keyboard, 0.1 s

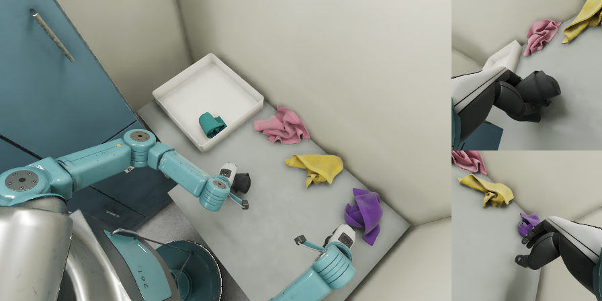R 265 836 88, 0 100 0, 77 0 64, 29, tips 15 25 124, 21 69 125, 4 69 125. L -42 868 289, 0 100 0, -19 0 -98, 19, tips 15 -28 125, 21 -62 125, 4 -62 126. Base. Camera 1744, -6 90 43, 100 7 0

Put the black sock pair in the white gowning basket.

L> r9 x2
